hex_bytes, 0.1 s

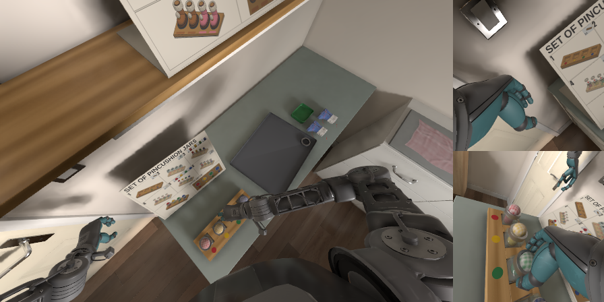R 25 787 -21, 0 100 1, -99 1 -12, 65, tips 15 7 124, 24 87 126, 6 87 126, -10 40 66. L -449 663 -68, -2 100 0, 58 1 -82, 29, tips 15 -25 124, 24 -69 125, 6 -69 126, -10 -40 66. Base. Head -19 69. Camera 872, 0 93 36, 100 0 0

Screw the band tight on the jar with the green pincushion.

80480A7FD8038017236318048457FF8007CE8008007BE800800800800800800800800800800B1B800800800800800800800800800800800800800800800800800
